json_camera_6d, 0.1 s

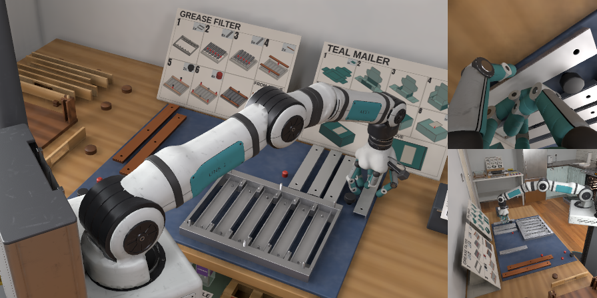R 386 107 1579, -3 80 59, -90 -28 33, 43, tips 0 -28 146, -20 7 92, 18 25 146, -18 24 147, 14 4 120. Base. Camera 1833, 4 -80 -59
{"arm": {"position": [0.386, 0.107, 1.579], "rotation": [-0.428, 0.525, -0.736, -0.903, -0.278, 0.326], "gripper": 0.043, "thumb": [0.000, -0.028, 0.146], "index": [-0.020, 0.007, 0.092], "middle": [0.018, 0.025, 0.146], "ring": [-0.018, 0.024, 0.147], "little": [0.014, 0.004, 0.120]}, "base": [0.000, 0.000, 0.000]}

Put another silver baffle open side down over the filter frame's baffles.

{"arm": {"position": [0.386, 0.106, 1.579], "rotation": [-0.428, 0.525, -0.736, -0.903, -0.279, 0.326], "gripper": 0.043, "thumb": [0.000, -0.028, 0.146], "index": [-0.020, 0.007, 0.093], "middle": [0.018, 0.025, 0.146], "ring": [-0.018, 0.024, 0.146], "little": [0.016, 0.005, 0.117]}, "base": [0.000, 0.000, 0.000]}
